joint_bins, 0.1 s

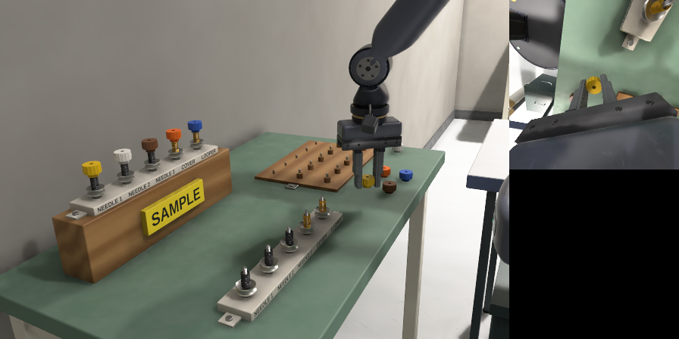R joints -11 33 110 -1 37 -114, 405 65 48, 0 -1 -100, 81 58 0, 25. Torso joints 529. Base. Camera 123 930 410, 50 -80 -35, -86 -51 -5

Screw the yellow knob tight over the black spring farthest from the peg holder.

116 126 123 128 135 121 44 128 128 128 128
